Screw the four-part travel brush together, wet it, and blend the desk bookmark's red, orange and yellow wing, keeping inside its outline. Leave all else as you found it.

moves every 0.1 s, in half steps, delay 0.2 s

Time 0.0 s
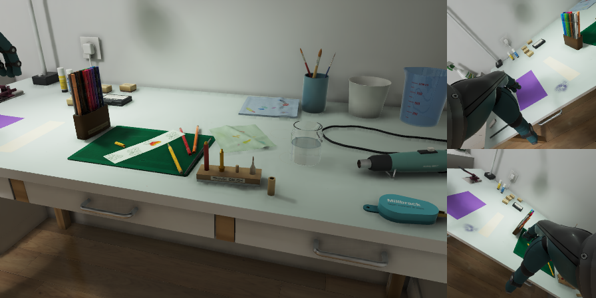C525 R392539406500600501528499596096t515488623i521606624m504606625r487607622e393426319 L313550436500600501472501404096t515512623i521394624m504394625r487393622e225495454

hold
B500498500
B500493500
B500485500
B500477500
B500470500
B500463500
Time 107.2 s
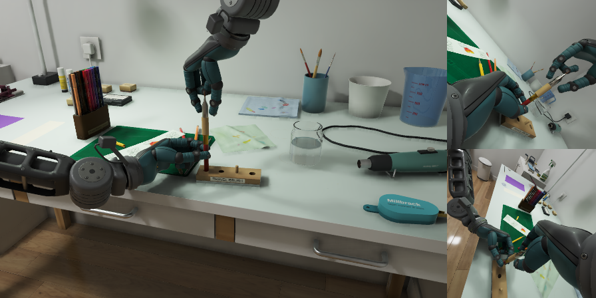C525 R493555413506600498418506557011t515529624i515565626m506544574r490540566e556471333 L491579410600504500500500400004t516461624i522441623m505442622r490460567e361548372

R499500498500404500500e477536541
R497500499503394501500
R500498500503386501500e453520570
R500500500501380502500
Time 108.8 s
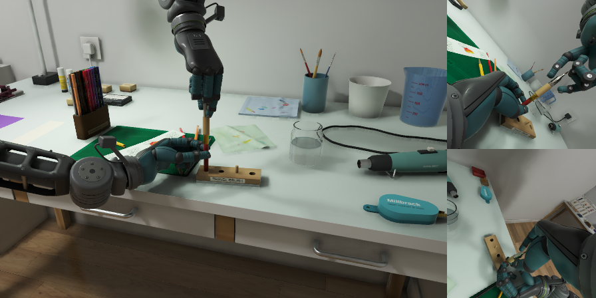C525 R493555413494600504542506409011t515529624i515565626m506544574r490540566e529477364 L491579411600504500500500400004t516461624i522441623m505442622r490460567e361548372

R500500500
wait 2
Rt500505500i501493500
R501500502
Ri501493499
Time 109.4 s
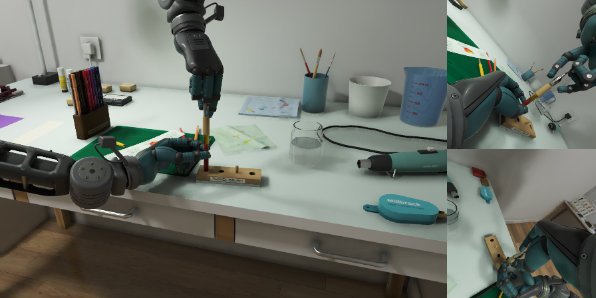C525 R493555413495600504542506409009t515530624i515564626m506544574r490540566e529477364 L491579411600504500500500400004t516461624i522441623m505442622r490460567e361548372

R501500502t500504500i501493500
R501500502t500504500i501494500
R501500502500504500500t500503499i500496498
R500500500499524498500t501506498i501494497m500500497r500500497
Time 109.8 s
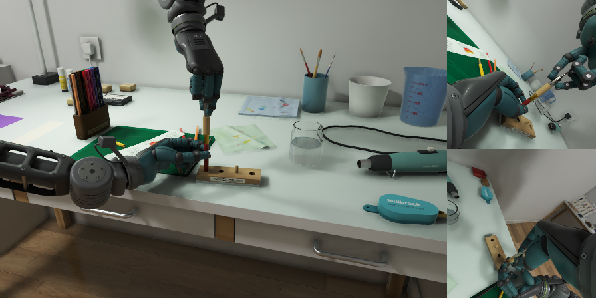C525 R493555413495600504542506409002t515533625i516557627m506544574r490540566e529477364 L491579411600504500500500400004t516461624i522441623m505442622r490460567e361548372

R499500498499548498500
R499500498500572500500t501509498i502491498m500500497r500500497e515508491
R500500500500590500500i501491498m500500497r500500497
R500498500500600500500m500500497
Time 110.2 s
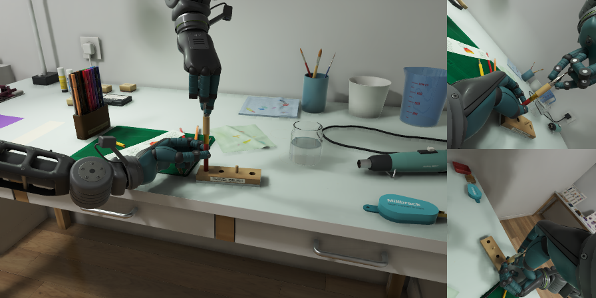C525 R493555413497600506514506401001t515534624i517557626m506544571r490540563e530479363 L491579411600504500500500400004t516461624i522441623m505442622r490460567e361548372

R500500500500602500500e541512470
R497500499500600500500m500500497r500501498
R498500501499600498500
R500500500500600500500e554500446
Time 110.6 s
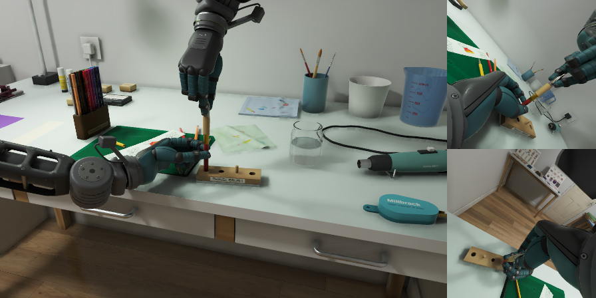C525 R493555413501600507447506415001t514534625i516556626m506544568r490540560e538480357 L491579411600504500500500400004t517461624i522441623m505442622r490460567e361548372

R500500500500600500500t503509498m500500498r500501499
R500500500500600500500e551488439
R499500498500602500500
R500500500500602500500e544480438
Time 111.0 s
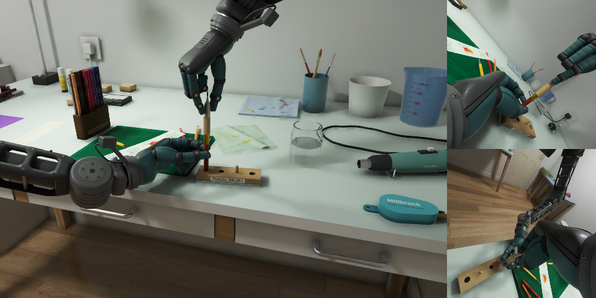C525 R493555413506600503403507477001t514534625i516556626m506544565r490542558e549480346 L491579411600504500500500400004t517461624i522441623m505442622r490460567e361548372

R500502500500600500500
R500500500500594500500e526464452
R500500500500586500500
R500500500500576500500
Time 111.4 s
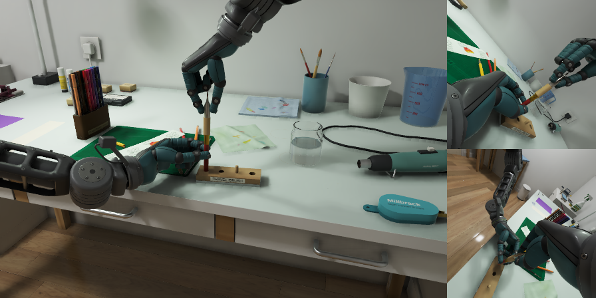C525 R493555413507600499410507543001t514534625i516556626m506544565r490542558e556475335 L491579410600504500499500400004t516461624i522441623m505442622r490460567e361548372

R498502501500568500500
R499502498500562500500e502480490
R500500500500560500500
R502502499499562498500
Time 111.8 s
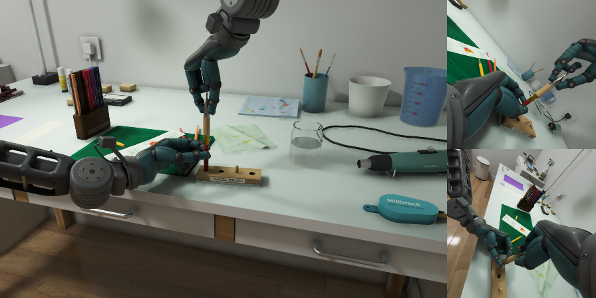C525 R493555413506600497434506575001t514534625i516557626m506544565r490542558e557468332 L491579410600504500500500400004t516461624i522441623m505442622r490460567e361548372

R501500502499568498500
R501502502499578498500
R501502502500588500500
R503500501502596499500
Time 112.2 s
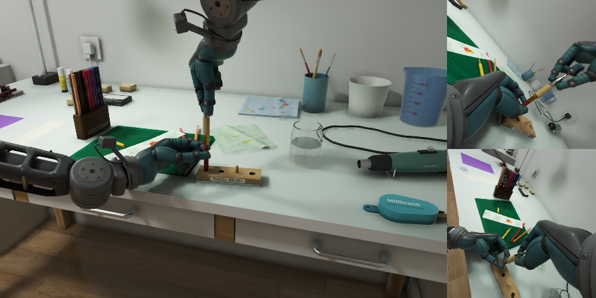C525 R493555413504600494475507597001t514534625i516557626m506544565r490542558e556469332 L491579410600504500500500400004t516461624i522441623m505442622r490460567e361548372

R503500501501600497500e473518550
R503500501499602498500
R500502500499602498500t504509497e456510567
R502502499499602498500
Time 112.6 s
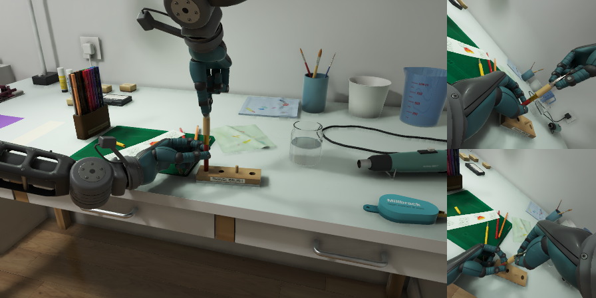C525 R493555413499600493540506591001t514534625i516557626m506544565r490542558e552473341 L491579410600504500500500400004t516461624i522441623m505442622r490460567e361548372

R501502497499602498500e448510564
R501502497497602499500e445510561
R500500500497602497500
R500500500497602497500e451524547
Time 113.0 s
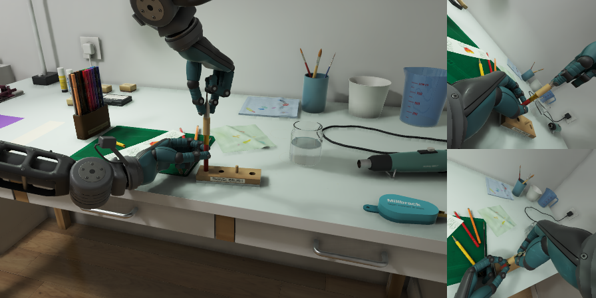C525 R493555413495600496590507544001t514534624i516557626m506544565r490542558e543475353 L491579410600504500500500400004t516461624i522441623m505442622r490460567e361548372

R499502498497598499500
R499500498499586498500e468522526
R499500498499568498500e474498521
R500500500500540500500
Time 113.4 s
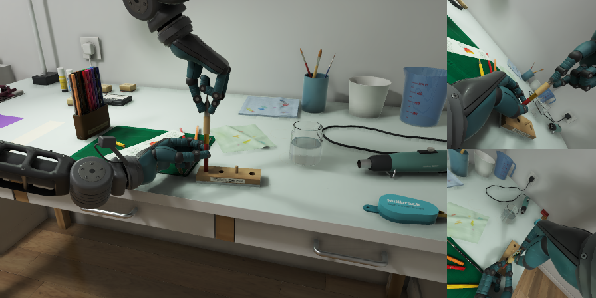C525 R493555413493600499596506473000t517538624i516553625m506544565r490542558e535481360 L491579411600504500500500400004t517461624i522440623m505443622r490460567e361548372

Rt499503499
Rt498502500i500497499
Rt498501500i500498499m500500501
Rm500500502r500500501
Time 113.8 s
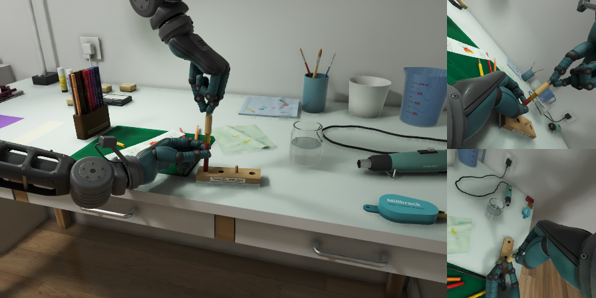C525 R493555413493600500592507462000t516539623i517552625m506544565r490542558e533479361 L491579411600504500500500400004t517461624i522440623m505443622r490460567e361548372

Rt499500500i500500499r500500502
Rt499496500i499505500m500501503r500499504
Rt500492501i499511501m500501504r500499505
Rt500491501i498512501m500501504r500499505
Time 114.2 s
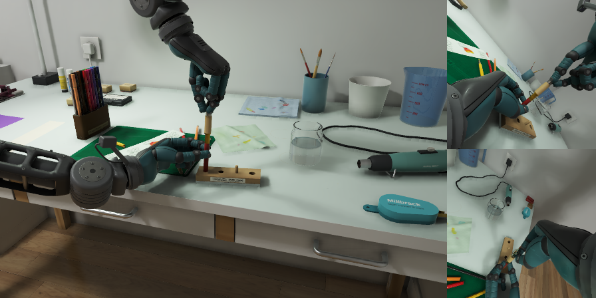C525 R493555413493600500592507462000t515538624i517553624m506544567r490541561e533479361 L491579411600504500500500400004t517461624i522440623m505443622r490460567e361548372

Rm500500502
Rm500500502r500500502
hold
hold
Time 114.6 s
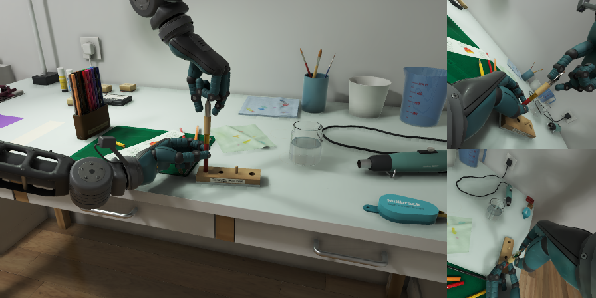C525 R493555413493600500592507462010t515529625i515564625m506545572r490540566e533479361 L491579410600504500500500400004t517461624i522441623m505443622r490460567e361548372

Rm500499501
hold
Rm500499501
Rm500499501
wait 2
R501500506
R501500511
hold
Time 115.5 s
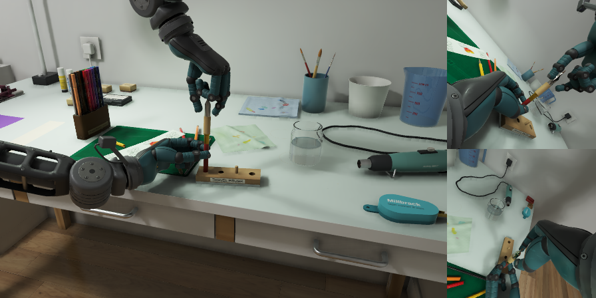C525 R493555413493600500592507462010t515529625i515565625m506543574r490541566e533479361 L491579410600504500500500400004t517461624i522441623m505443622r490460567e361548372

R499498503500496500500
R501500502500480500500e504488498
R502500504500458500500
R502500504500434500500
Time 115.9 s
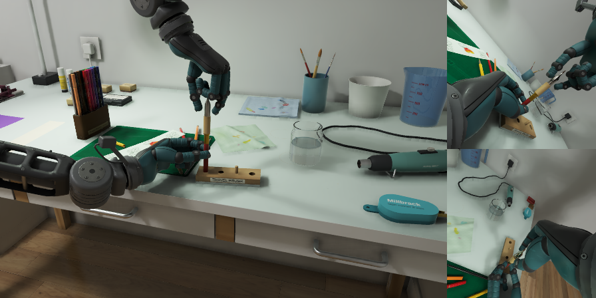C525 R493555414493600500594506467010t515529625i515565625m506543574r490541566e532479362 L491579410600504500500500400004t517461624i522441623m505443622r490460567e361548372

R501500502500420500500e526476479
R501500502501424502500
R501500502501440502500
R500500500500466500500
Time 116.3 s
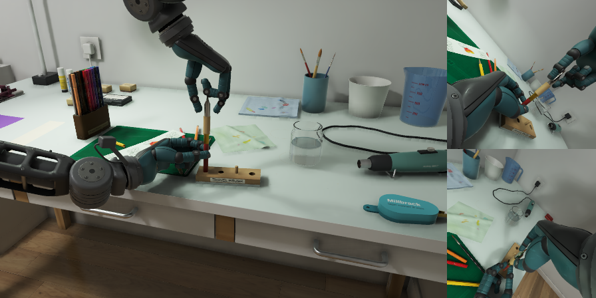C525 R493555415494600496599506515010t515529625i515565625m506543574r490541566e537474358 L491579410600504500500500400004t517461624i522441623m505443622r490460567e361548372

R500498500500486500500
hold
hold
hold
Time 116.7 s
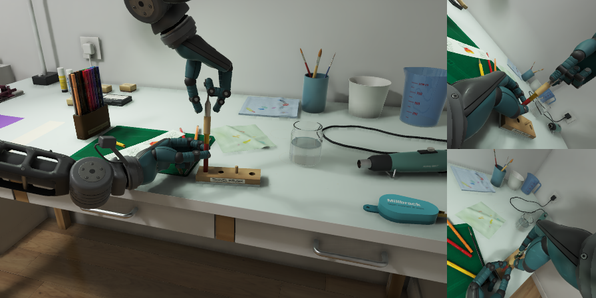C525 R494555415495600495595507531010t515529625i515565625m506543574r490541566e539473356 L491579411600504500500500400004t517461624i522441623m505443622r490460567e361548372

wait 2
Rt500506500i501495500
hold
Rt500506500i501495500
Rt500505500i500495500
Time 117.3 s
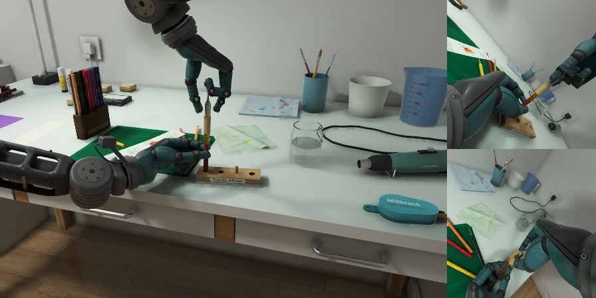C525 R494555415494600495595507530006t515532625i515562626m507543574r490541566e539474356 L491579410600504500500500400004t517461624i522441623m505443622r490460567e361548372

Rt500501500i500495500
Rt500503499i500498499
Rt501507497i501494497m500500498r500500498
Rt501508497i501495498m500500497r500500497
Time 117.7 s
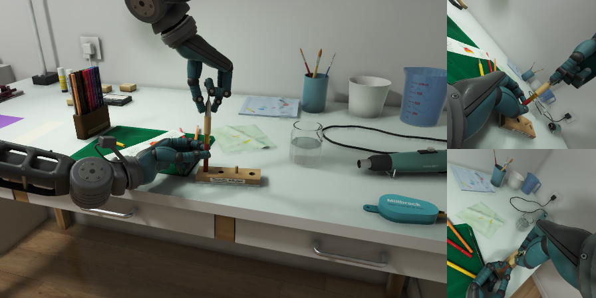C525 R494555415494600495595507530002t515534625i516558626m506543574r490541566e539473356 L491579410600504500500500400004t517461624i522441623m505443622r490460567e361548372

Rt501508498i501493498m500500497
Rm500500497r500500497
Rm500500497r500500497
Rm500500497
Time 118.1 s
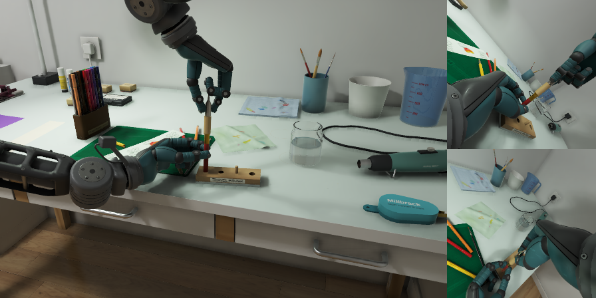C525 R494555415494600495595507530000t515536624i516558625m507544571r490541563e539474356 L491579410600504500500500400004t517461624i522441623m505443622r490460567e361548372

R500500500500508500500m500500497r500500497
R500500500500524500500e489500510
R500500500500542500500m500500497r500501498
R500500500500556500500
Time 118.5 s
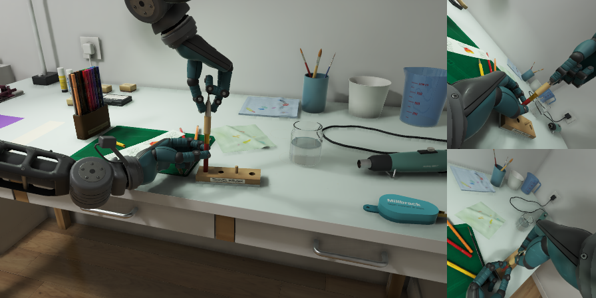C525 R494555415494600496596507527000t515536625i516558625m507544568r490541559e538474357 L491579410600504500500500400004t517461624i522441623m505443622r490460567e361548372

R500500500499560498500
R500500500499552498500
R500500500499536498500
R500500500
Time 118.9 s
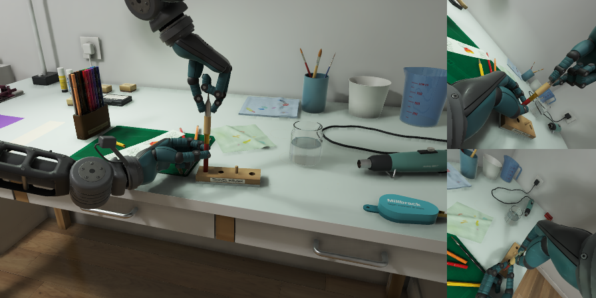C525 R494555415493600498599506490000t513536624i516558625m507544565r490542558e534477360 L491579410600504500500500400004t517461624i522441623m505443622r490460567e361549372

hold
R500500500500500500500t505508498i501494498
hold
Lt499499499i500495500m500495500
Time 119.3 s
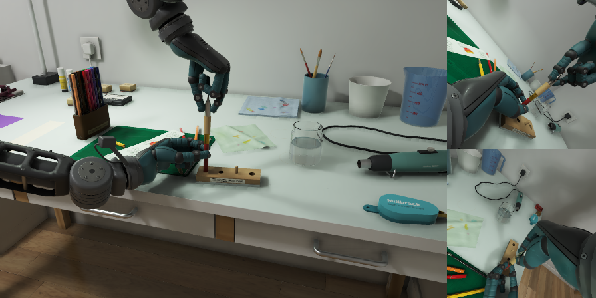C525 R494555415494600499598506479000t512536624i516558625m507544565r490542558e533478361 L491579410600504500500500400004t517461624i522441623m505443622r490460567e361549372

Lt500508500i499495500
Lt501507499m501495499
Lt501507499i499495499m501495499
Lt499511500i500494500m500493501
Lt498508501i500495502m499494503
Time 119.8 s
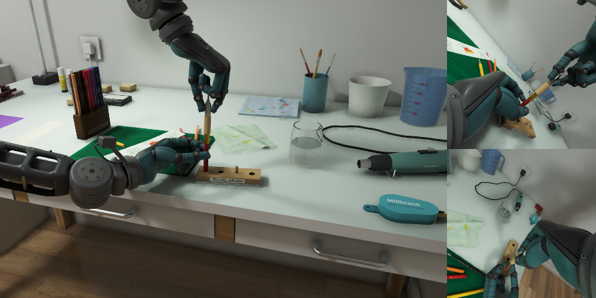C525 R494555415493600499598506479001t515535625i516558625m507544565r490542558e533478361 L491579411600504500500500400015t518467624i521436623m505437621r490460567e361549372

Lt498505501i500501501m499498502
Li500502501m499500502
Lt499500500i500501501m500500502
hold
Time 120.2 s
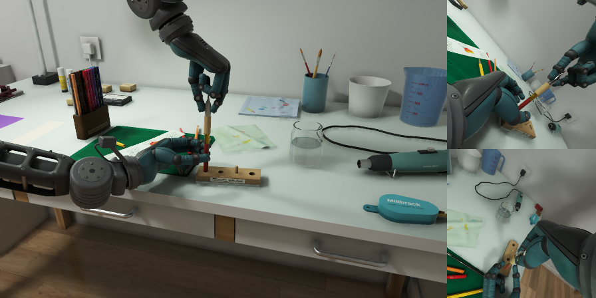C525 R494555415493600499598506479001t515535625i516558625m507544565r490542558e533478361 L491579411600504500500500400028t516475624i521432624m504432623r490460567e361549372

Lm500500501
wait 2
R498500496 L500488500
R497500495 L497476499
R496500491 L497468499
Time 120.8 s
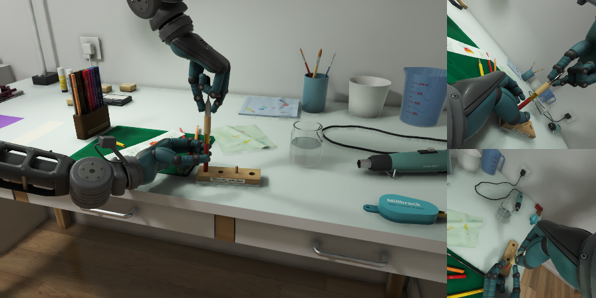C525 R494555415494600499598506479001t515535625i516558625m507544565r490542558e533478361 L491579410600504500500500400028t515475624i521432625m504431625r490460567e361549372

R496500491 L497468499
R497498488 L499466498
R497498488e504494498 L500466496
R497498488e502492499 L500466496e496494500
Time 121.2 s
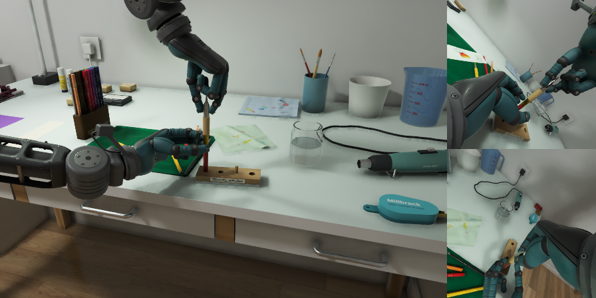C525 R493555413493600499598506479001t516535625i516558625m507544565r490542558e534478361 L491572410600504500500500400028t515475624i521432625m504431625r490460567e358548372

R496500491 L498468496e490494507
R496500491 L496474495
R497498493 L496476495
hold
